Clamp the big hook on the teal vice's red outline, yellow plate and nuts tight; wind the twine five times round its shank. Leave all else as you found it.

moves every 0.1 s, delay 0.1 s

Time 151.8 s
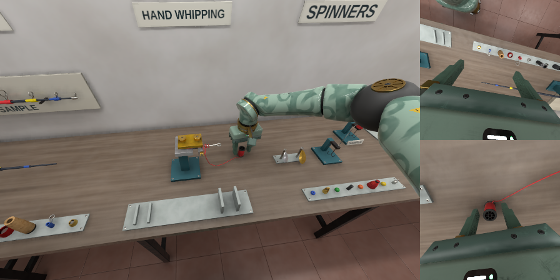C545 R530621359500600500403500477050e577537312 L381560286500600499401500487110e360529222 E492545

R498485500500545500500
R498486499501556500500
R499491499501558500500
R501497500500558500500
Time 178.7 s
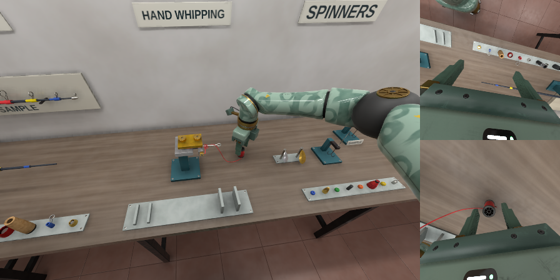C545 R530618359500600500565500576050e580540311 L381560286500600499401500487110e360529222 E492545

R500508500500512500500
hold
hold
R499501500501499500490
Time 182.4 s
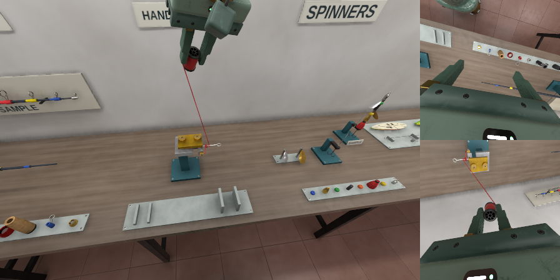C545 R488524337468585542408483465026e575490297 L381560286500600499401500487110e359529222 E492545

R499493499
R500500499
hold
hold
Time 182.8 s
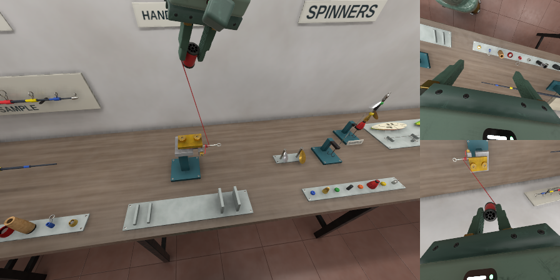C545 R488524337468585542408483465026e575490297 L381560286500600499401500487110e360529222 E492545

hold
hold
hold
R516502521496511505500
R529507541491522510500
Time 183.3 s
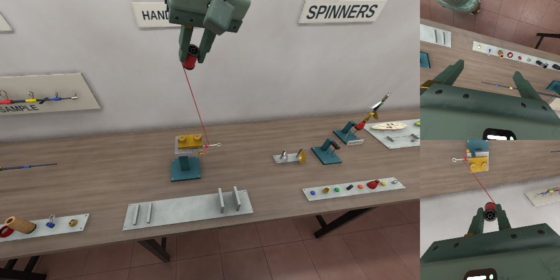C545 R490524340468585542407480470026e577491298 L381560286500600499401500487110e360529222 E492545

R533521547486530511500
R526534540483535509500
R515546528480538507500
R508557517478539504500
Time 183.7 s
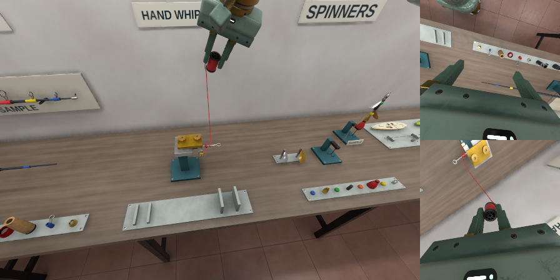C545 R501534356473589536407466516026e579498301 L381560286500600499401499487110e359529221 E492545

R506563508479537501500
R506564502481533498500
R508563496484527496500
R508562492486523494500
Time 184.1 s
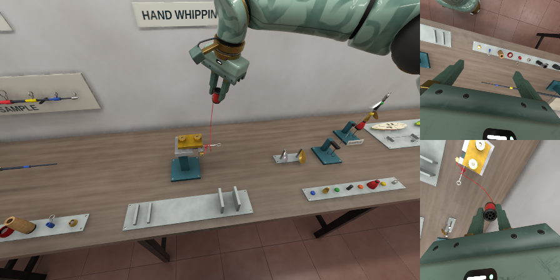C545 R504564359489598516433481571026e570511310 L381560286500600499401500487110e360529222 E492545

R508556491488520494500
R507547493489516495500
R505532495492511496500
R503519496496507498500
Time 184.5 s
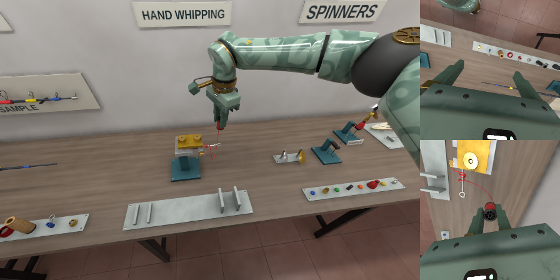C545 R506584356498600502450497587026e566519312 L381560286500600499401500487110e360529222 E492545

R501508497499504499500
hold
R500500500
hold
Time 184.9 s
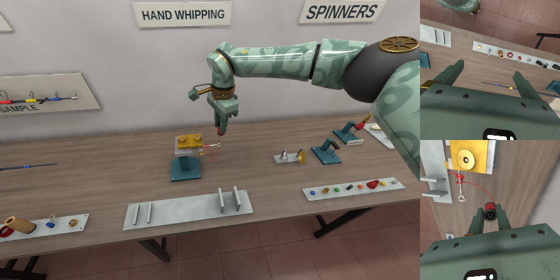C545 R507587356500600500455500589026e565522313 L381560286500600499401500487110e360529222 E492545

hold
hold
hold
hold
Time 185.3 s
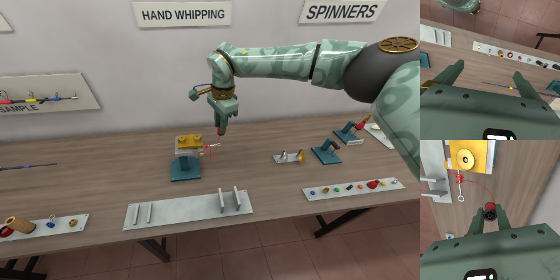C545 R507587356500600500455499589026e565522313 L381560286500600499401500487110e360529222 E492545

hold
hold
hold
hold
